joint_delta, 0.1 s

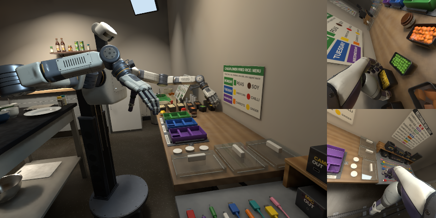R joints 63 97 -49 126 -104 71 -136, 440 -420 231, 0 0 -100, 98 -18 0, 96, tips 15 -12 123, 21 106 124, 4 106 125, -13 107 122, -28 104 102. L joints 63 43 -58 56 94 -57 -74, 716 345 44, 31 13 -94, -39 92 -1, 71, tips 15 -4 124, 21 -90 125, 4 -90 125, -12 -90 122, -28 -92 108. Torso joints 689. Base. Camera 667 -1004 400, -24 93 -27, 97 23 -7

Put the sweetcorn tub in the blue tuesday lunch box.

L500500500500500500500491t500495500i500504500m500505500r500505500l500508501
